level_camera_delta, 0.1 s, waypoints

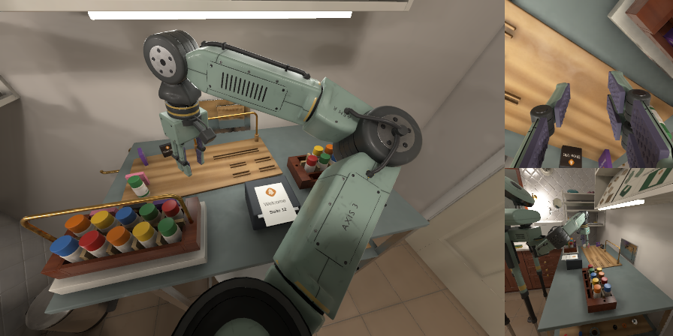R -162 300 343, -13 99 4, -62 -5 -78, 39. Base. Head -8 43. Camera 420, 0 68 73, 100 0 0

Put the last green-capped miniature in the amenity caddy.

R402499483495513490500 B500500500
